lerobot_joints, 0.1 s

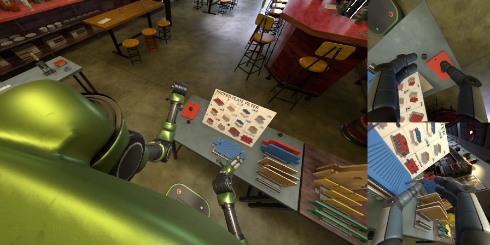R joints -38 -24 109 -36 -50 77, 467 -121 156, 96 -25 -9, 0 -31 95, 23, tips 0 -21 145, 12 19 147, -12 20 147. L joints 14 16 103 -22 -86 -149, 572 385 233, 0 0 -100, 64 77 0, 46, tips 0 32 146, 12 -31 147, -12 -31 147. Torso joints 748. Base. Camera 92 37 921, 47 29 -84, 53 -85 0
{"right_j1.pos": -38.2, "right_j2.pos": -24.3, "right_j3.pos": 108.9, "right_j4.pos": -36.0, "right_j5.pos": -50.0, "right_j6.pos": 76.6, "right_grip.pos": 18, "right_thumb_x.pos": 0.0, "right_thumb_y.pos": -20.8, "right_thumb_z.pos": 145.5, "right_index_x.pos": 11.5, "right_index_y.pos": 19.1, "right_index_z.pos": 146.6, "right_middle_x.pos": -11.5, "right_middle_y.pos": 19.7, "right_middle_z.pos": 147.2, "left_j1.pos": 13.9, "left_j2.pos": 16.5, "left_j3.pos": 103.1, "left_j4.pos": -22.3, "left_j5.pos": -85.7, "left_j6.pos": -148.8, "left_grip.pos": 36, "left_thumb_x.pos": 0.0, "left_thumb_y.pos": 32.2, "left_thumb_z.pos": 145.6, "left_index_x.pos": 11.5, "left_index_y.pos": -30.7, "left_index_z.pos": 146.6, "left_middle_x.pos": -11.5, "left_middle_y.pos": -30.7, "left_middle_z.pos": 146.6, "t1.pos": 747.5, "forward.pos": 0.0, "left.pos": 0.0, "turn_left.pos": 0.0}

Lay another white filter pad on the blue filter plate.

{"right_j1.pos": -33.2, "right_j2.pos": -23.2, "right_j3.pos": 115.9, "right_j4.pos": -29.8, "right_j5.pos": -54.2, "right_j6.pos": 87.8, "right_grip.pos": 18, "right_thumb_x.pos": 0.0, "right_thumb_y.pos": -21.2, "right_thumb_z.pos": 145.9, "right_index_x.pos": 11.5, "right_index_y.pos": 19.2, "right_index_z.pos": 146.5, "right_middle_x.pos": -11.5, "right_middle_y.pos": 19.8, "right_middle_z.pos": 147.1, "left_j1.pos": 13.9, "left_j2.pos": 16.5, "left_j3.pos": 103.0, "left_j4.pos": -22.3, "left_j5.pos": -85.7, "left_j6.pos": -148.8, "left_grip.pos": 36, "left_thumb_x.pos": 0.0, "left_thumb_y.pos": 32.5, "left_thumb_z.pos": 145.8, "left_index_x.pos": 11.5, "left_index_y.pos": -31.1, "left_index_z.pos": 146.6, "left_middle_x.pos": -11.5, "left_middle_y.pos": -31.1, "left_middle_z.pos": 146.6, "t1.pos": 747.5, "forward.pos": 0.1, "left.pos": 0.0, "turn_left.pos": 0.0}
